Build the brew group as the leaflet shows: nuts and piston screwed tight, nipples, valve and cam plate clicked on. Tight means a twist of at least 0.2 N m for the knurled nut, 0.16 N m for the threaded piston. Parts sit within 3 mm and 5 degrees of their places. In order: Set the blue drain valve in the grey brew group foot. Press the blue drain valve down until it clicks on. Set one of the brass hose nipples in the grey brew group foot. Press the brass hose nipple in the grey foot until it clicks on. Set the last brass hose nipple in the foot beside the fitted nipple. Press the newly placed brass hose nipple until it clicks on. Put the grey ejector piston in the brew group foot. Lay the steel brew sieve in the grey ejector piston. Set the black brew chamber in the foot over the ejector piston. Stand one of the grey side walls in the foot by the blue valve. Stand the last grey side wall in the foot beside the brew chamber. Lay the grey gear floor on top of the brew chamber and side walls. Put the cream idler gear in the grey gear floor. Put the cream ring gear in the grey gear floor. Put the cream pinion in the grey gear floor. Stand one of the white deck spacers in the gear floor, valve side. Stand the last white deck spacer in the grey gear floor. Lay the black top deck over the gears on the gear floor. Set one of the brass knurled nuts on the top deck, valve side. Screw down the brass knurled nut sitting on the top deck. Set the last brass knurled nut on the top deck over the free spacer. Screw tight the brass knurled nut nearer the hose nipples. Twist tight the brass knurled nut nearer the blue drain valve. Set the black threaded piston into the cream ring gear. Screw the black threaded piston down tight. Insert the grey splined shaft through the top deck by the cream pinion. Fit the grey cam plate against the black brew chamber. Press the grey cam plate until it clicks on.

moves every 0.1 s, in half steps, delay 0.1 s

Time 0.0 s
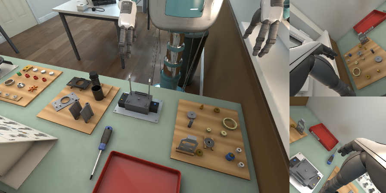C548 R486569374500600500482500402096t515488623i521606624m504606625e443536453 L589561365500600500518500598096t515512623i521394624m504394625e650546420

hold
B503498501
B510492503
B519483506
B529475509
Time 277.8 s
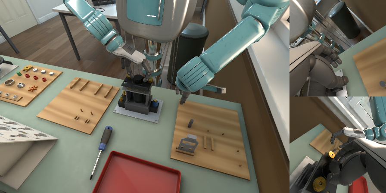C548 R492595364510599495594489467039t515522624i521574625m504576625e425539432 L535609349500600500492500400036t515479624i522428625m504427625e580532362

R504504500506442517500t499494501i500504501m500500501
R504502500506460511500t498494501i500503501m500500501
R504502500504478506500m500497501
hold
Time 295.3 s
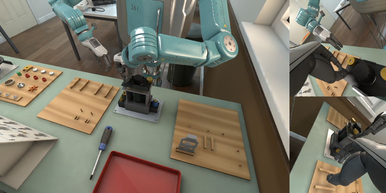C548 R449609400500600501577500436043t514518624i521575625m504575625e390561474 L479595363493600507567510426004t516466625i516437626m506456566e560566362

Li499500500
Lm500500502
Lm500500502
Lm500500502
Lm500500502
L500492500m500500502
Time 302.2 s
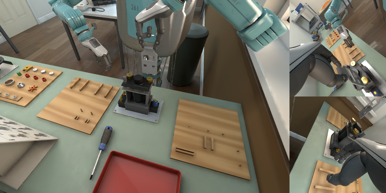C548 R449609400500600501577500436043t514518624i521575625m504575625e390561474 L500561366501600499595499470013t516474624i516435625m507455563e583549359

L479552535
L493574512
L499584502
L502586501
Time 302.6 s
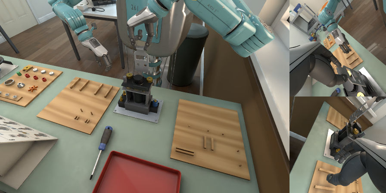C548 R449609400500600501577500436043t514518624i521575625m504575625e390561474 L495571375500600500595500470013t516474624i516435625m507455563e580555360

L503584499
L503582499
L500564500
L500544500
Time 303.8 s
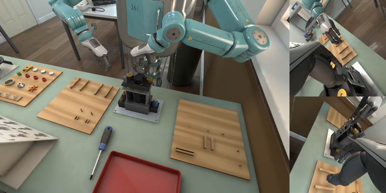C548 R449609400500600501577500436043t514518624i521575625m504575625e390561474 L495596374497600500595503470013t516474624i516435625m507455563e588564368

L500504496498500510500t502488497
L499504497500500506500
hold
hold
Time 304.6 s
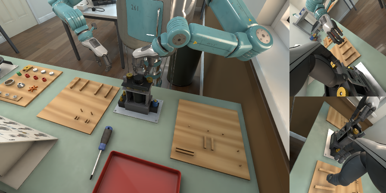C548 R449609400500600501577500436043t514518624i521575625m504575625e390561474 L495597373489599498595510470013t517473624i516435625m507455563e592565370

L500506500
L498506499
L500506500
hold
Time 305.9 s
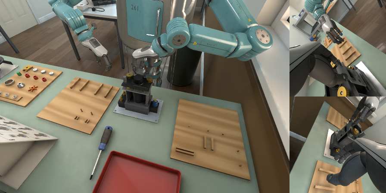C548 R449609400500600501577500436043t514518624i521575625m504575625e390561474 L494597373488599497594510468013t517473624i516434625m507455563e592565370

L500506500
L500506500t500490497i501512497
L500506500
hold
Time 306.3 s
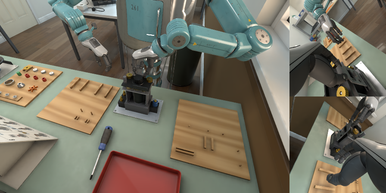C548 R449609400500600500577500436043t514518624i521575625m504575625e390561474 L494598373488599497594511468013t517473624i515434625m507455563e592565370

hold
hold
hold
hold
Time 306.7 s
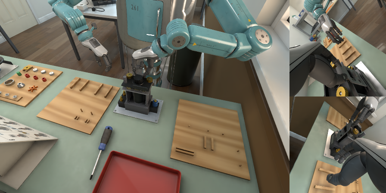C548 R449609400500600500577500436043t514518624i521575625m504575625e390561474 L494598373488599497594511468013t516473623i515434625m507455563e592565370

hold
hold
hold
hold
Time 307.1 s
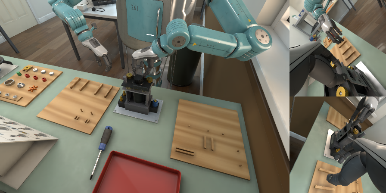C548 R449609400500600500577500436043t514518624i521575625m504575625e390561474 L494598373488599497594511468013t516473623i515434625m507455563e592565370

hold
hold
hold
hold
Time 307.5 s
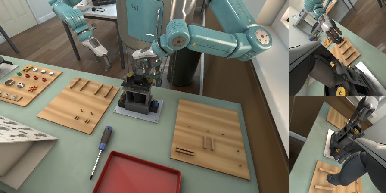C548 R449609400500600500577500436043t514518624i521575625m504575625e390561474 L494598373488599497594511468013t516473623i515434625m507455563e592565370

Lt499490498
hold
hold
hold
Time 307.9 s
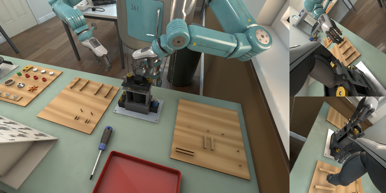C548 R449609400500600500577500436043t514518624i521575625m504575625e390561474 L494598373488599497594511468013t515473624i515434625m507455563e592565370

hold
hold
hold
hold
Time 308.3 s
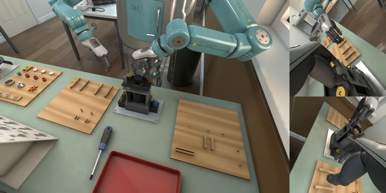C548 R449609400500600500577500436043t514518624i521575625m504575625e390561474 L494598373488599497594511468013t515473624i515434625m507455563e592565370

hold
hold
hold
hold
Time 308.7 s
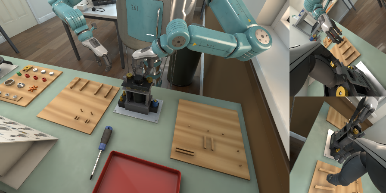C548 R449609400500600500577500436043t514518624i521575625m504575625e390561474 L494598373488599497594511468013t515473624i515434625m507455563e592565370

hold
hold
hold
hold
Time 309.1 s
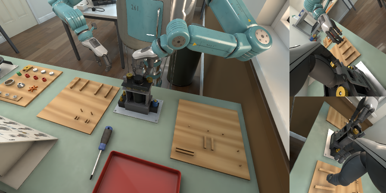C548 R449609400500600500577500436043t514518624i521575625m504575625e390561474 L494598373488599497594511468013t515473624i515434625m507455563e592565370

hold
hold
hold
hold
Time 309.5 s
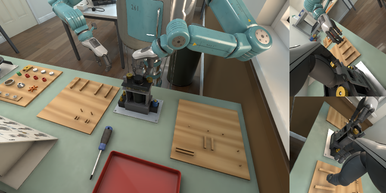C548 R449609400500600500577500436043t514518624i521575625m504575625e390561474 L494598373488599497594511468013t515473624i515434625m507455563e592565370

hold
hold
hold
hold
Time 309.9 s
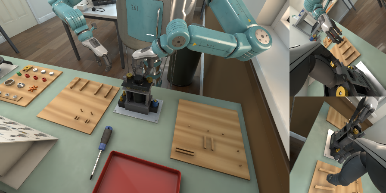C548 R449609400500600500577500436043t514518624i521575625m504575625e390561474 L494598373488599497594511468013t515473624i515434625m507455563e592565370

hold
hold
hold
hold
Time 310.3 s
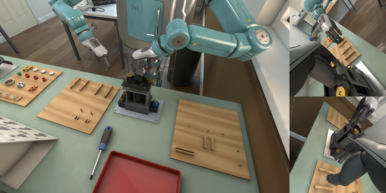C548 R449609400500600500577500436043t514518624i521575625m504575625e390561474 L494598373488599497594511468013t515473624i515434625m507455563e592565370

hold
hold
hold
hold
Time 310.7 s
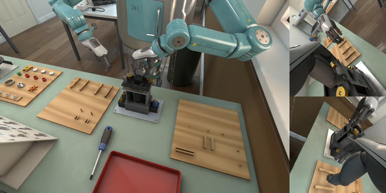C548 R449609400500600500577500436043t514518624i521575625m504575625e390561474 L494598373488599497594511468013t515473624i515434625m507455563e592565370

hold
hold
hold
hold
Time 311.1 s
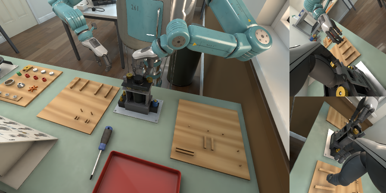C548 R449609400500600500577500436043t514518624i521575625m504575625e390561474 L494598373488599497594511468013t515473624i515434625m507455563e592565370

hold
hold
hold
hold
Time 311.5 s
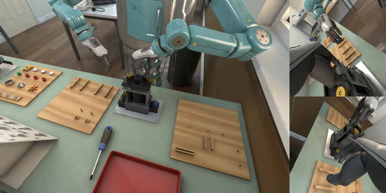C548 R449609400500600500577500436043t514518624i521575625m504575625e390561474 L494598373488599497594511468013t515473624i515434625m507455563e592565370

hold
hold
hold
hold
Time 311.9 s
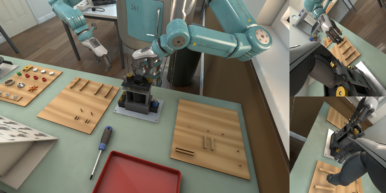C548 R449609400500600500577500436043t514518624i521575625m504575625e390561474 L494598373488599497594511468013t515473624i515434625m507455563e592565370

hold
hold
hold
hold
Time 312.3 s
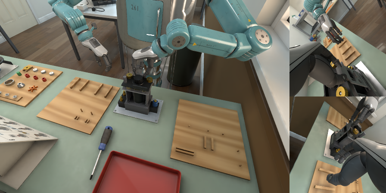C548 R449609400500600500577500436043t514518624i521575625m504575625e390561474 L494598373488599497594511468013t515473624i515434625m507455563e592565370

hold
hold
hold
hold
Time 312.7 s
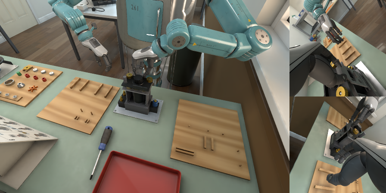C548 R449609400500600500577500436043t514518624i521575625m504575625e390561474 L494598373488599497594511468013t515473624i515434625m507455563e592565370

hold
hold
hold
hold
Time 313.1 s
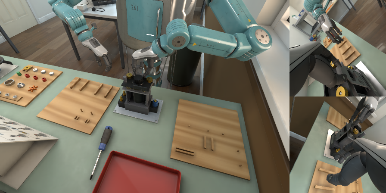C548 R449609400500600500577500436043t514518624i521575625m504575625e390561474 L494598373488599497594511468013t515473624i515434625m507455563e592565370

hold
hold
hold
hold
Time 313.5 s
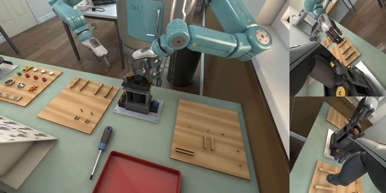C548 R449609400500600500577500436043t514518624i521575625m504575625e390561474 L494598373488599497594511468013t515473624i515434625m507455563e592565370

hold
L502500501t501488497i502515496
L501496503497500501500t502484496i503518494
L501494503495500502500
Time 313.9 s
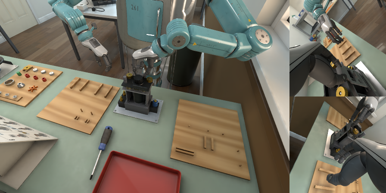C548 R449609400500600501577500436043t514518624i521575625m504575625e390561474 L494598373488599497594510468013t515473624i515435625m507455563e592565370

L501494503495500502500i503518494
L501496503493500501500t502483496
L499498502493500501500
L499500502
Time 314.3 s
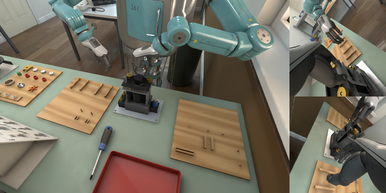C548 R449609400500600501577500436043t514518624i521575625m504575625e390561474 L495597373487599492594510468013t516474624i515435625m507455563e593565370

hold
hold
hold
L501502503
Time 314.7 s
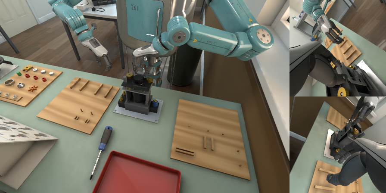C548 R449609400500600501577500436043t514518624i521575625m504575625e390561474 L494597373486599491594510468013t516474624i515435625m507455563e593565370

L501504503
L502506501
L500506500
L500506500
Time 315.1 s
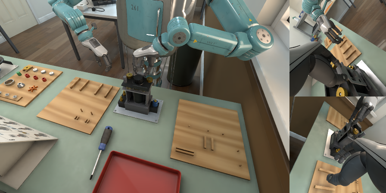C548 R449609400500600501577500436043t514518624i521575625m504575625e390561474 L495598374486599491594510468013t516474624i515435625m507455563e593565371

hold
hold
hold
L499500497500500496500t501482495i503517495
L497502497501500492500
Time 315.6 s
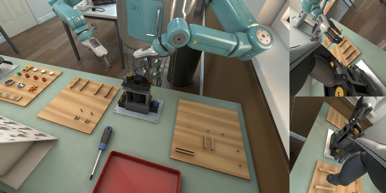C548 R449609400500600501577500436043t514518624i521575625m504575625e390561474 L495599374486599491594510468013t516474624i515435625m507455563e593565371

L495502496500500489500
L497502497500500489500
L498504499
L500504500500500496500
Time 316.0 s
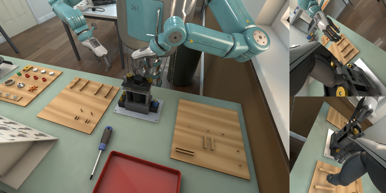C548 R449609400500600501577500436043t514518624i521575625m504575625e390561474 L494599373494599492595503468013t516473624i516435625m507455563e589566369

hold
hold
L499502497
Lt501487496i502514496
Lt500496499i500505499
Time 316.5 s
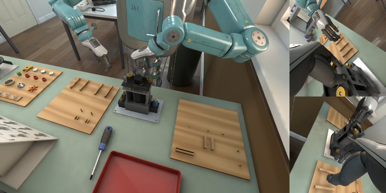C548 R449609400500600500577500436043t514518624i521575625m504575625e390561474 L494599373495600491595502468013t515473624i516435625m507455563e588566369

Lt500501500i500499500
Li500499500
Lt499502500i500499500
Lt499503500i500499500
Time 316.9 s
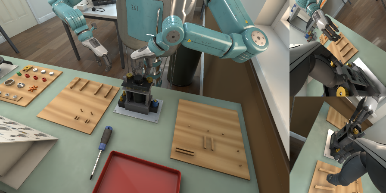C548 R449609400500600500577500436043t514518624i521575625m504575625e390561474 L494599373495600491595502468015t516474624i515432626m507455563e588566369

Lt499507500i500495499m500500502
Lt499507500i500494499m500501506
Lt499507501i500496500
Lt500506501m500500506
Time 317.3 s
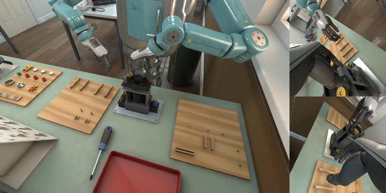C548 R449609400500600501577500436043t514518624i521575625m504575625e390561474 L494599373495600491595502468021t515478624i515427625m507456567e588566369

Lt500505501m500500506
L501500498
hold
hold
hold
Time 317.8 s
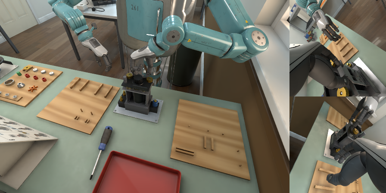C548 R449609400500600501577500436043t514518624i521575625m504575625e390561474 L494599373495600491595502468025t515482625i515427625m507456573e588566368

L500482500
L497464501503500499500t500501500
L480460507508504497500t500498500
L462472513512508492500t500497500
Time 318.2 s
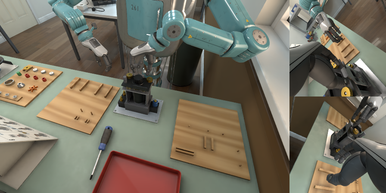C548 R449609400500600501577500436043t514518624i521575625m504575625e390561474 L493593373496600494594501467026t515483625i515427625m507456574e585564366

L463498511512508492500t500497500m500500501
L477520508509504495500
R502500501 L492524503
L497518501
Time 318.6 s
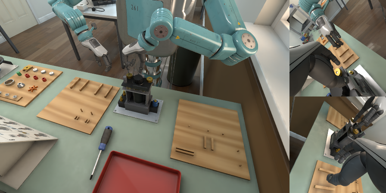C548 R449609400500600501577500436043t514518624i521575625m504575625e390561474 L488595375501600500593500464024t515480625i515427625m507456574e577566365

L500514500
L503512499
L508514497
L508518497
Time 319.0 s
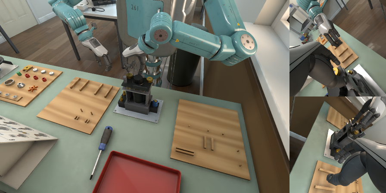C548 R449609400500600500577500436043t514518624i521575625m504575625e390561474 L488597375500600500593500464023t515480624i515427625m507456574e578567365

L505522498
L505522498
hold
L504522500502502501500t499504501
hold
Lt499505501
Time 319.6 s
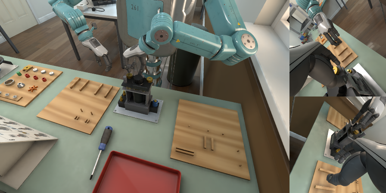C548 R449609401500600500577500436043t514518624i521575625m504575625e390561474 L488597375501600499593499463020t515477624i515427625m507456574e578567365

Lt499506501
hold
Lt499507501
L503516499
L500510500t499507502
L498498499t500508502
L496484500
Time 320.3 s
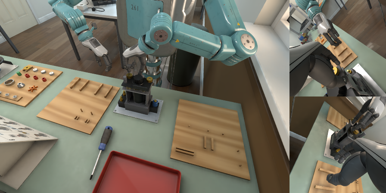C548 R449609400500600500577500436043t514518624i521575625m504575625e390561474 L488597375501600500593499463021t515478624i515427625m507456574e578567365

L496472500
L497460503t500497499
L488440508t500495499
L476416516
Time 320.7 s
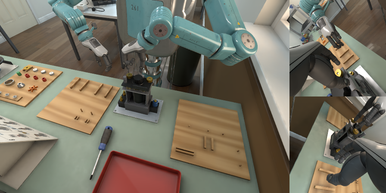C548 R449609400500600500577500436043t514518624i521575625m504575625e390561474 L487592375500600500593500463027t515484625i515427625m507456574e576565364

L459402527
L446402537
L441416539
L446436537
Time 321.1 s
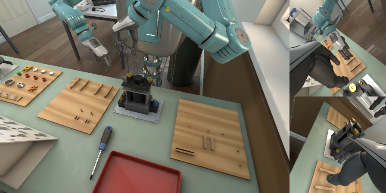C548 R449609400500600501577500436043t514518624i521575625m504575625e390561474 L478570382500600500593500463023t515480625i515427625m507456574e557556357

L461464527
L475490518
hold
L497504501
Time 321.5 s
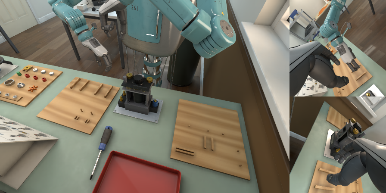C548 R449609400500600501577500436043t514518624i521575625m504575625e390561474 L471564387500600500593500463023t515480625i515427625m507456574e549553357

hold
hold
L500500500
hold
